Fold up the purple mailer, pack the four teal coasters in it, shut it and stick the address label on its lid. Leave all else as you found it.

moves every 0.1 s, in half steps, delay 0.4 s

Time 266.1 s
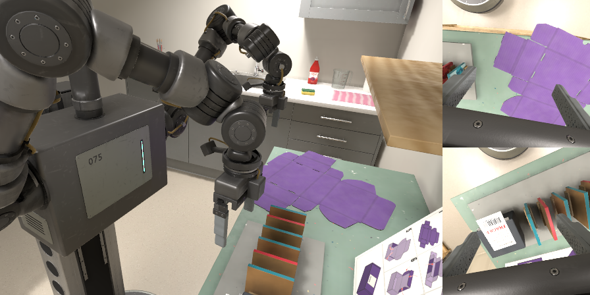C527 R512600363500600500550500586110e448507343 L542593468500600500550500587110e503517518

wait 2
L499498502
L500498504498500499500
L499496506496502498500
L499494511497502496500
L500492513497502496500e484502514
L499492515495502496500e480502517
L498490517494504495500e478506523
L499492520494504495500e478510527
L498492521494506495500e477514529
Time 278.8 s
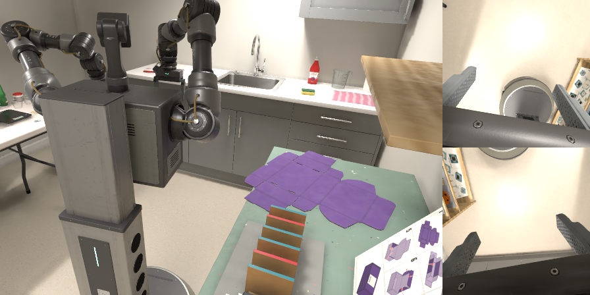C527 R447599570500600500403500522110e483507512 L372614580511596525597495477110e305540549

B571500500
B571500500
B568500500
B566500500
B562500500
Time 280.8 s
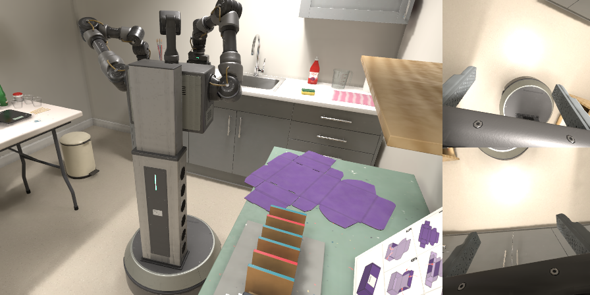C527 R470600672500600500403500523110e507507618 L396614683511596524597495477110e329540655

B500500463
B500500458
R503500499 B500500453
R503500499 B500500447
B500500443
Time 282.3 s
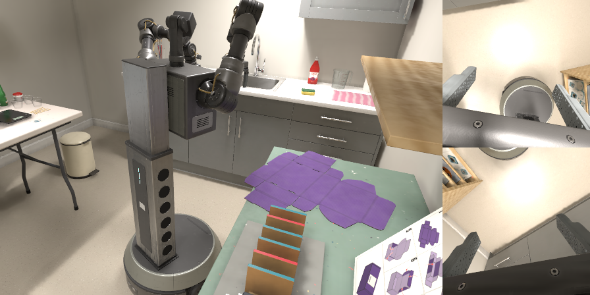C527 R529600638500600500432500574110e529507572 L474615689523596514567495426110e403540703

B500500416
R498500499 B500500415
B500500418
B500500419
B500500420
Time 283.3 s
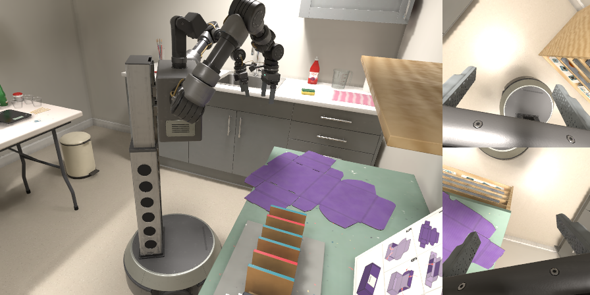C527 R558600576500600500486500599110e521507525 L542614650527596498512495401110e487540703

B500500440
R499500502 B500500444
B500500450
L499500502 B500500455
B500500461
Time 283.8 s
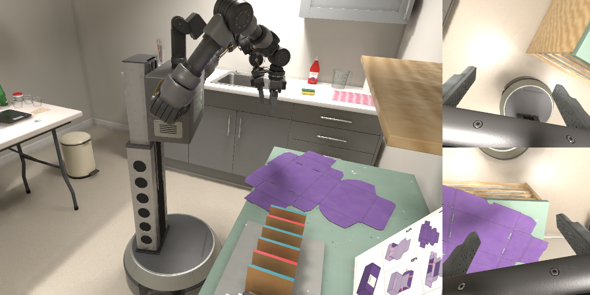C527 R558600546500600500513500599110e509507505 L561614621525596492486495401110e524540687

B500500467
R499498502 B500500472
B500500478
L499500502 B500500485
R501500503 L498500504500498500500 B500500491
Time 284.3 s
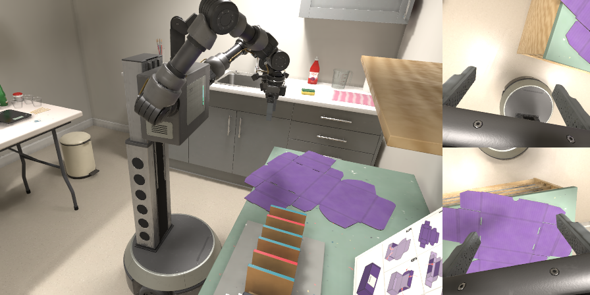C527 R554600525500600500531500595110e496507493 L571614598523596487468495405110e549540668

hold
hold
hold
hold
hold
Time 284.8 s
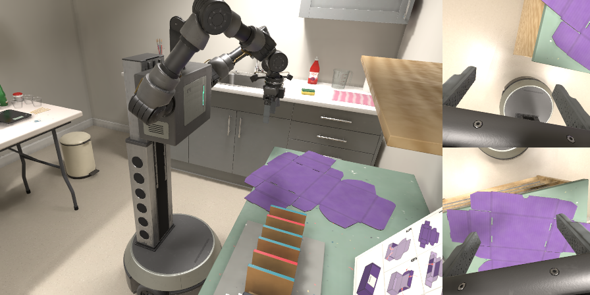C527 R552599520500600500536500593110e492507491 L572614592523596486464495407110e554540662

R500506500 L500506500
R500520500e500518500 L500520500e500520500
R500536500e500536500 L500536500e500536500
R500542500e498544499 L500542500e500542500
R500536500e498540499 L500536500e497540501
R498524499e497528501 L498524499e497528501
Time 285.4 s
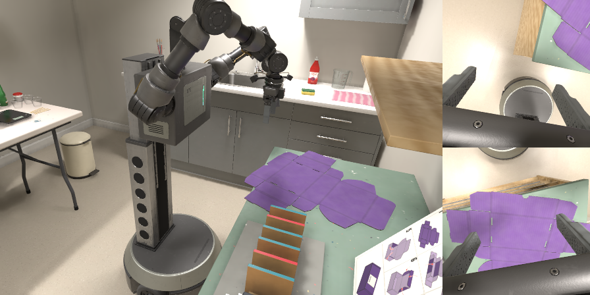C527 R552600520500600500536500593110e493507491 L572615592523596486464495407110e554540662

L498510499
R500500500
hold
hold
hold
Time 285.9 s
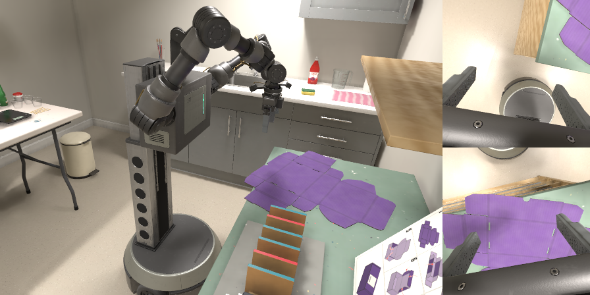C527 R552609520500600500536500593110e492517491 L572624592523596486464495407110e554550662

R501508485512534503493 L516504481500502500492e503486481
R505516471524570505485 L532506462499506497484e510482465
R510520461530582506500 L541508453499506497500e518492464
R510518462531582509485 L539508452499506497488
R510516467530582508500 L538510459497506496500
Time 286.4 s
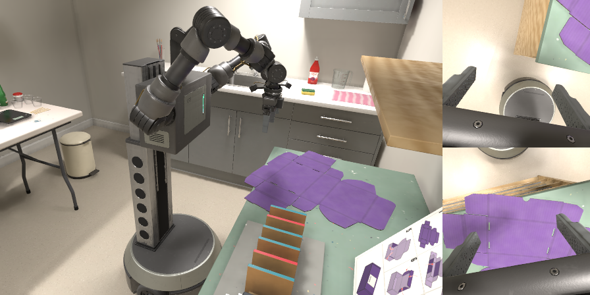C527 R552610520499600503545498589110e493518487 L573625591523596486463495407110e554549661

R510514471530582508493 L537508460497506496492
R511514470530582506500 L537508460497506496500
R514516462530584506492 L537508456497506496492
R515516461530582508500e474540421 L537508456497506496500
R512514461530582508493 L539508457497508496492
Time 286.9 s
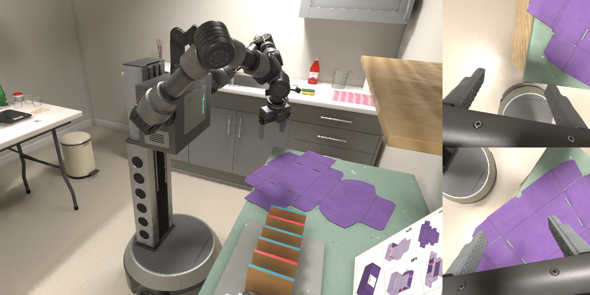C527 R554614511504596528592485537082e496526462 L583627580524596483458495409080e559548652

R512514461528582507500 L538510459497506496500
R514514462528582507493 L537508460497506496492
R515514461530582508500 L538508459500506496500e512502461
R516516459530582506492 L538508459499506497492e511502459
R513516455529582505500e481518475 L537508456497506496500
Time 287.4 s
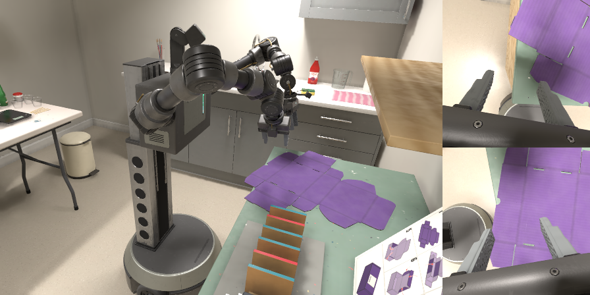C527 R559619500529586542587495450066e488540434 L595630567525595480452494413063e565551640

R513516455530582508493e487512485 L538508459497506496492
R513516455530582508500e496508494 L537510460497506496500
R513518455530582508493e505502503 L538508459497506496492
R511518454528582507500 L538510459497506496500
R510518453528582507492 L538508459497506496493
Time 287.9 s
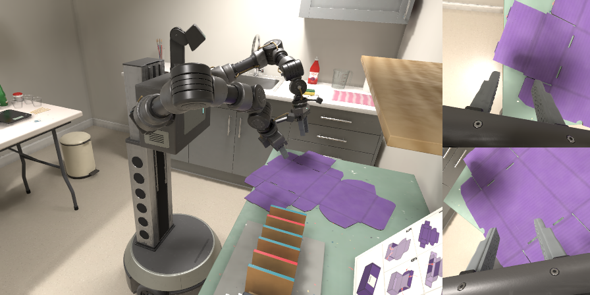C527 R563623488554578532527520406044e483547425 L605632556526594477447494416039e569553629

R508518453530584508500 L538510459497506496500
R508518453530584508493e528482534 L539508457498506495492
R506518452530584508500e532480540 L539508457500506496500
R505518453528582507492e532486538 L536508458499506497494
R502520454528582507500e534494535 L535512461497506496500
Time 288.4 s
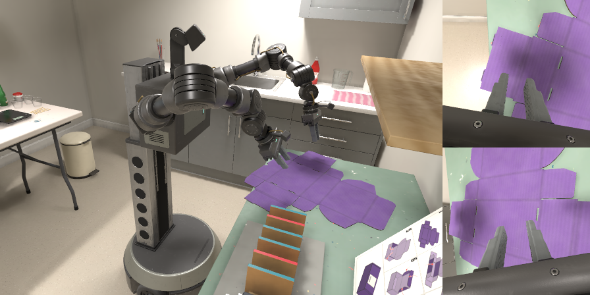C527 R565628477564576509461543419029e485547426 L615634546527593474442494419024e571556620

R504520455530582508495e532500529 L534514463497506496490
R503522457530582508500e531506524 L534516463497506496500
R501524456528582507492e531514519 L534518463
R502528459525576508500e529526510 L524530474499502497500
R502538463523566507500e528548494 L515542483
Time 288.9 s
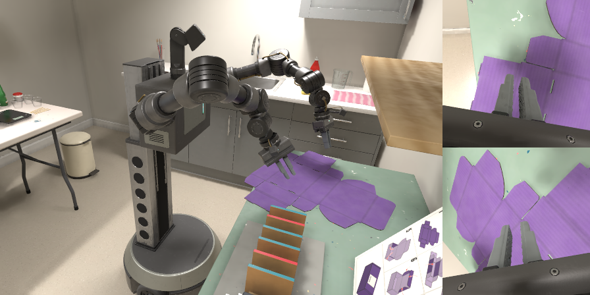C527 R567633463553583482415552492008e495544436 L626638534528592471437495423000e573562605

R507562472516548503500e531564486 L512550488
R511578478508526502500e529562490 L513546491500502500500
R508554488504510502500 L508530493
R502518496
hold
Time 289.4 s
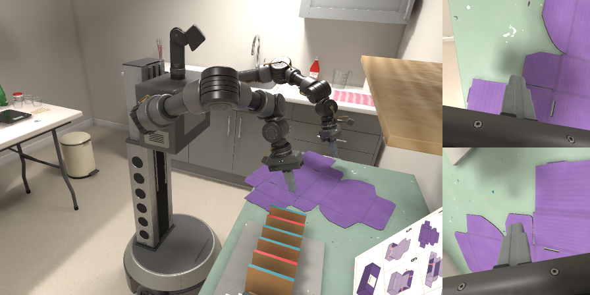C527 R568642453534590474426543553000e501551438 L632646527529591470435495424000e574568597

hold
hold
hold
L501500498
R500500500
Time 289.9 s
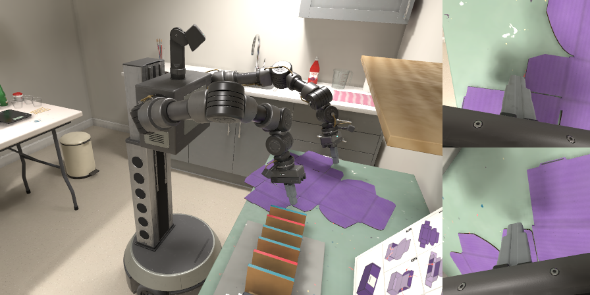C527 R569651451531591474430540559000e505559437 L633651526528591470434495425000e575573594

L498500499
hold
hold
hold
R499512497 L501512498
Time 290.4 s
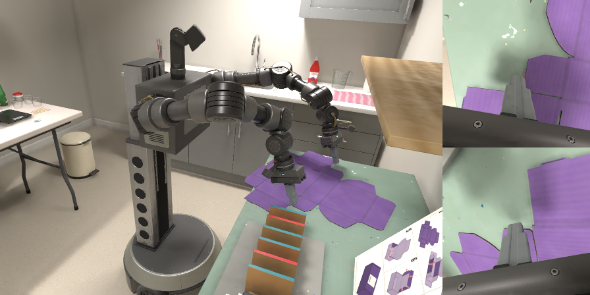C527 R569651451531591474430541559000e505560437 L633651526528591470434495425000e575573594

R497524496 L500524496
R499526497 L500526496
R501518498 L500518500
R500512500 L499512502
R497508501 L499510502
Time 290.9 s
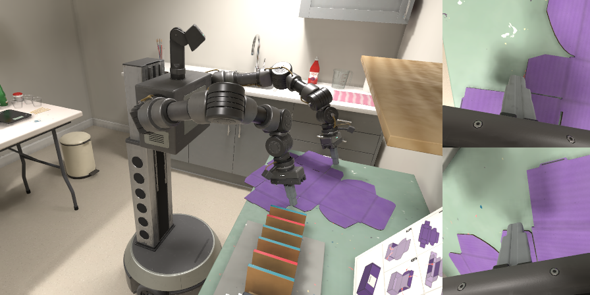C527 R569654450531591474430541559000e506561436 L633653525528591470434495425000e575575594

R497510501 L499510502500500500500
hold
hold
R524508538501490503500 L491510558505490507500
R549508573501480503500e541504549 L486508614511478514500
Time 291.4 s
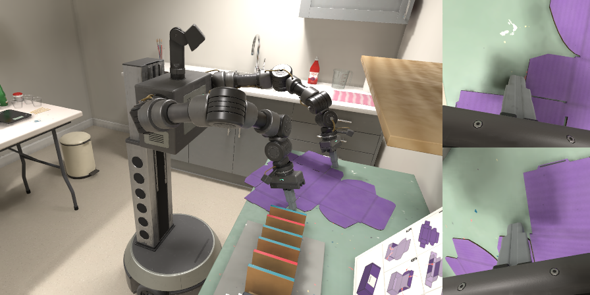C527 R569656450532591473431542559000e506563436 L633656525529590469434495425000e575576594

R566508593502474501500e547508559 L491508636514476518500
R570508588503476499500e541510553 L496510621511478519500
R561508570503478499500 L494508606508478515500
R553508564503478499500 L490508593510480512500
R547508559500482500500 L492504581508482506500
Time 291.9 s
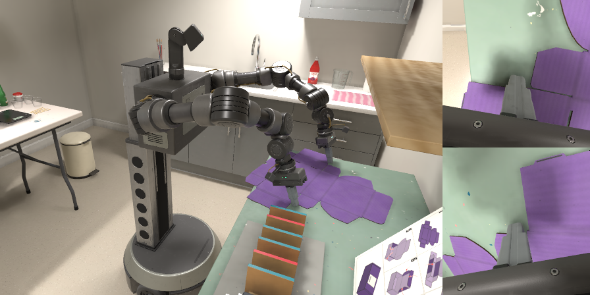C527 R576656461533591476424541550000e512563444 L631656542526594477444495418000e577573606

R542508554501484498500 L492500572504484502500
R533508547503486499500 L490500557502488501500e492490552
R523508536503490499500 L490502539501492503500e493492537
R514508522 L495502520e496494518
hold
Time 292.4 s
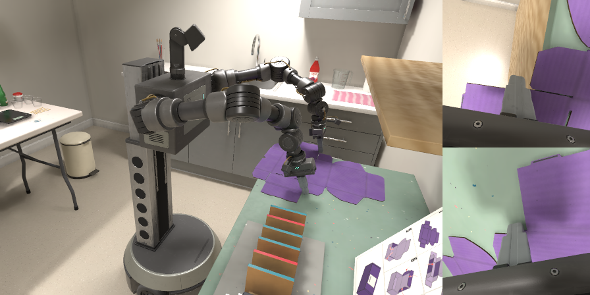C527 R588656475536591482417540538000e519565454 L628657565522596485459495409000e577571620

L502502501500500500500
hold
R506508510
hold
R505508507
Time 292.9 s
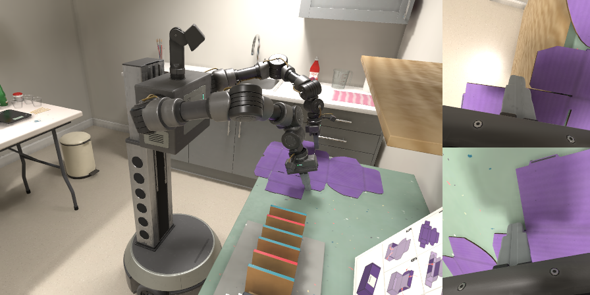C527 R591656480537591484415541533000e521566458 L626657572522596486463495407000e575570629

hold
L504504502
hold
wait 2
R503468495 L507476495500502500500
R498436490504500497500 L512452486500504500510
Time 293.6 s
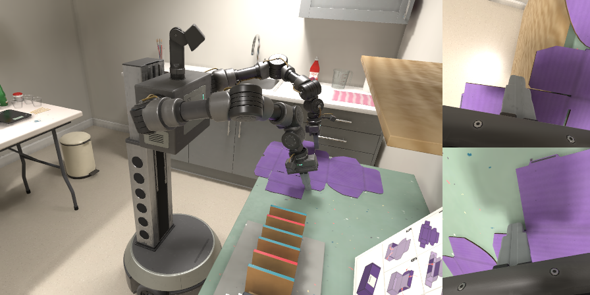C527 R591656481537591484415541533000e521566459 L627657573522596486463495407000e575570629

R475438510506500496500e472452480 L498452468501508498500
R448466543509498495500e478466485 L477466451503510499520
R435486568510498494500e485478490 L465482440503512499500
R432500580511498492500e491486496 L461494439503514499510
R429504585512498493500e497488505 L458498435501516498500
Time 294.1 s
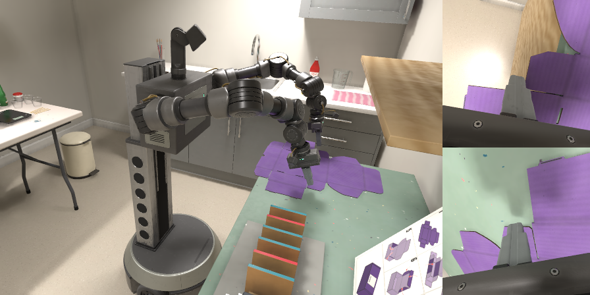C527 R591648480538591486415541534000e519562457 L628651571522596485461495408000e575567627

R428502587512496495500 L455498433501516498510
R429500585512496495500 L454498435503516499500
R426502586512496495500 L453498432503516499511
R429502585512498493500e513486546 L457500434501516498500
R428502587512498493500e514482563 L456502436500516500506
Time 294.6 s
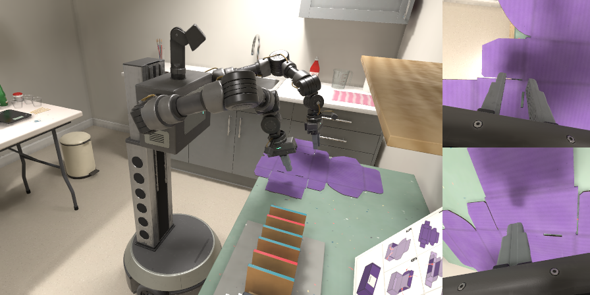C527 R573645500545589496417543536000e515556455 L618647554521596484450497414037e574563618

R429504585512496495500 L462512446502512501500
R433510581510496494500 L468524455503510499503
R453532559507498495500 L479536470500508500500
R475560537505498498500 L487542480
R503580513 L495538491500502500500
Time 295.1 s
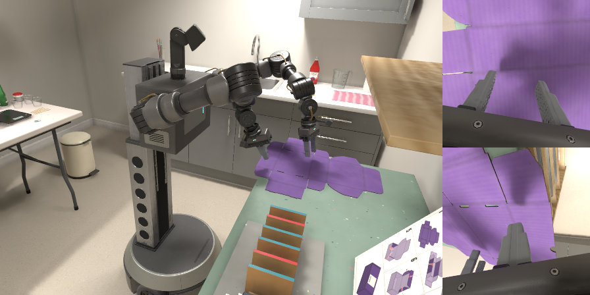C527 R551646525551586508419544539000e519552470 L605648535520597483437500422057e573563602

R523580494e529578492 L497532496e502512492
R518552491e515548487 L501520498
R507518495 L499520497
hold
R502500496
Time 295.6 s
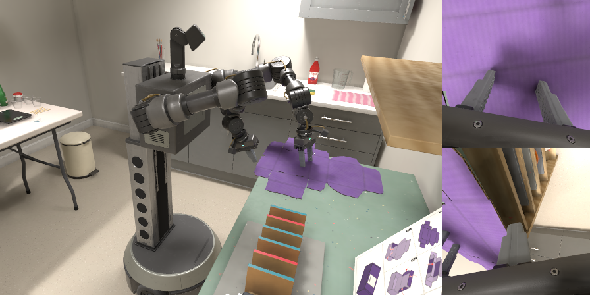C527 R546659534553584512420545539000e526560481 L602656530519597483434500425060e574567598

R502500496
R509496495
R514490494
R512476493
R510462494
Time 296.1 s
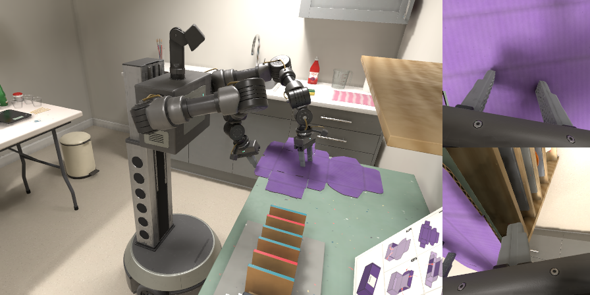C527 R547663533553584512420545539000e527567479 L602656530520596483434500425060e574567598

R513450491
R522442486498502499500
R534440477497502501500
R545444468497502501500
R554458462498502504500e476476455
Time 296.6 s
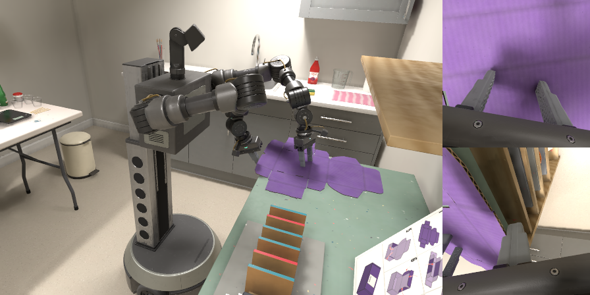C527 R549657532553584512420545539000e526563477 L602656530520596483434500425060e574567598

R561474458498500508500 L499522502
R565490454498500513500
R566504452501500516500
R562522455502500519500
R556536463506500521500
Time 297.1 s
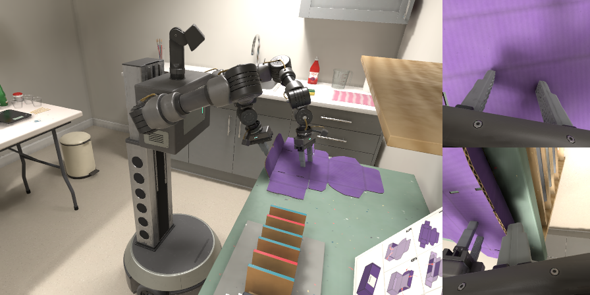C527 R559644526550586510419543539000e519554468 L602655530520596482434500424060e574567597

R541542476507498521500
R529542483506498519500
R523540485505500513500
R520542486502500510500
R518540486
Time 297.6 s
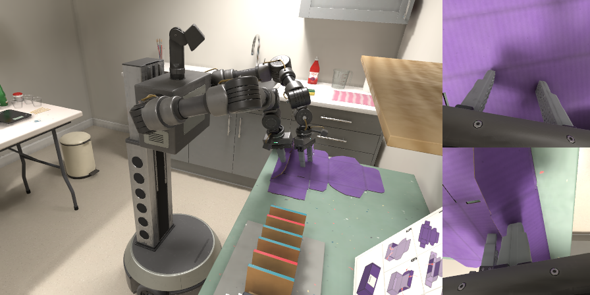C527 R574648517533593515411525538000e520562458 L602656529520596482434500425060e574567597

R515540487498502504500e506514505
R515538487
R514538489
hold
R512536488
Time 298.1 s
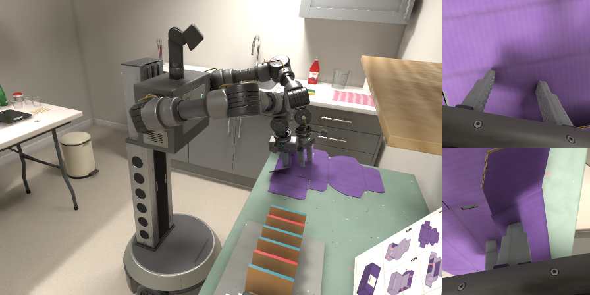C527 R575649516526595518409517538000e521564458 L602656530521596482434500425060e574567597

hold
R507528490
hold
R505526489
L504520502
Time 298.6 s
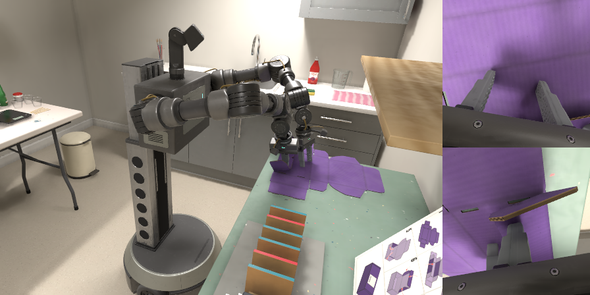C527 R576652516526595518409517538000e521565459 L602656530520596482434500425060e574567597

R505526489
R505528489
hold
R505530489
hold
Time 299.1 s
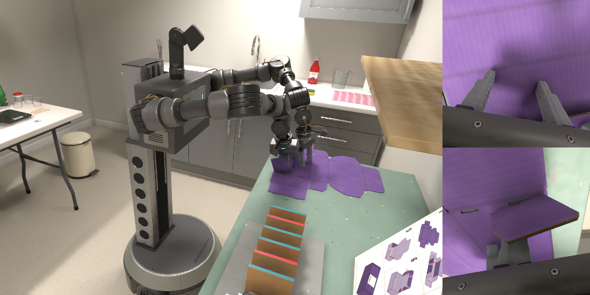C527 R576652516526595518409518538000e521566458 L602656530520596482434500425060e574567597

hold
hold
hold
hold
hold
R504530491
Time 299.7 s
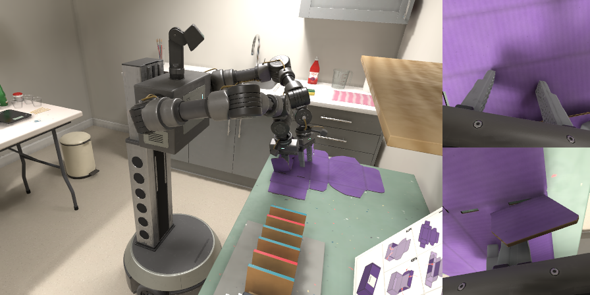C527 R576652516526595518409518538000e521566458 L602656530520596482434500425060e574567597

hold
L503520504
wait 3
R480498490502500510500
R451470491505498518530
R412472493506498519500
R386492491505498516540e466482447
R385520479505498513540
R401534465505500513539
R445530457504500511500
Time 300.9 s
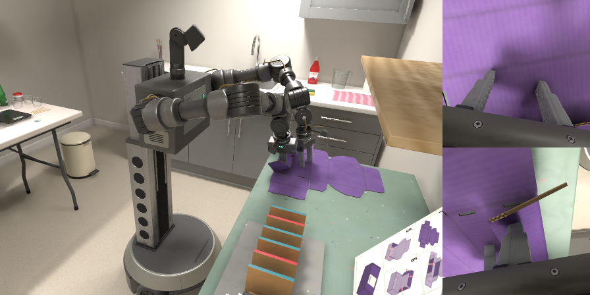C527 R571649515521596520408512538000e519563456 L602656530520596483434500425060e574567597

R491520455502498505512
R530512466
R553506479499500502500
R563504498
R564502516e529498541
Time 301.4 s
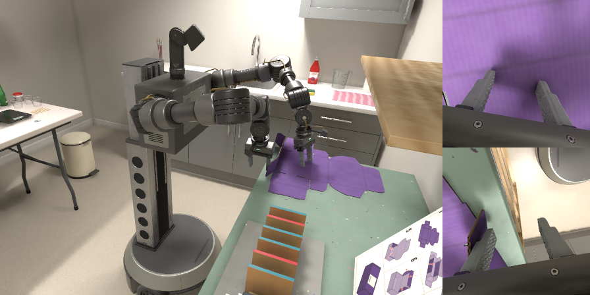C527 R546651508511596524407501537064e510564441 L602656530520596483434500425060e574567597

R561502539
R545500553
R529496559508500497500 L499520502
R524492561514500494474
R521490557520500492500 L500520500
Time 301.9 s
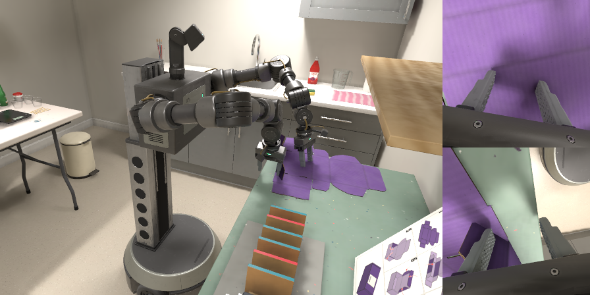C527 R557652505509597524407500537066e513566443 L602656530520596483434500425059e574567598

R517492551520500492460
R512496530514500494460
hold
hold
R501502498499500502496
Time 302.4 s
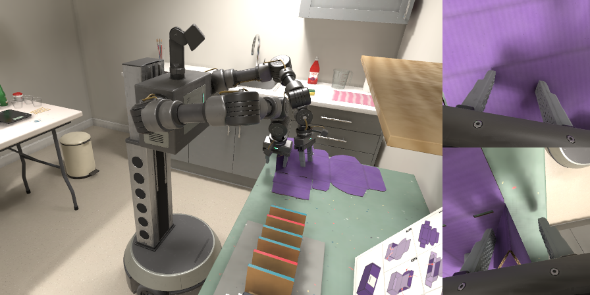C527 R566651520513594532407500537055e519569451 L602656530520596483434500425059e574567597

hold
R497502501501500503492
R498500504504498500492
R496498509509498500505e495502491 L502520501
R499496515511498501500
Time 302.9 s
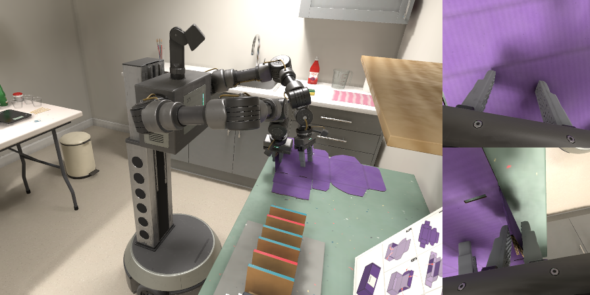C527 R567650524516591537407501537015e519571450 L602656530520597483434500425059e574567597

R502492523512496499509
R512488535515496496500
R520490541521498494500
R523490549519498494500
R518490549513500495480
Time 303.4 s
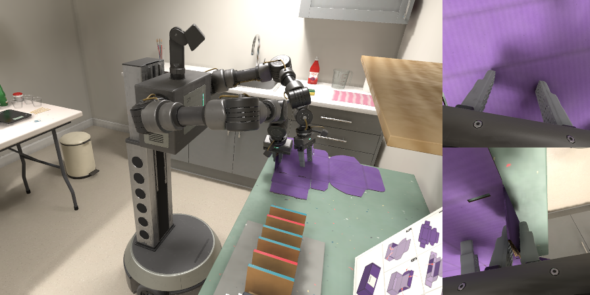C527 R568649526518589542407501538020e518572449 L602656530519597483434500425060e574567597

R510494534510500498500 L504520502
R504498511 L504514502
R501502498 L508480506494498504500
R499502502 L515442519486494506500
R487502514 L525426539469490514497
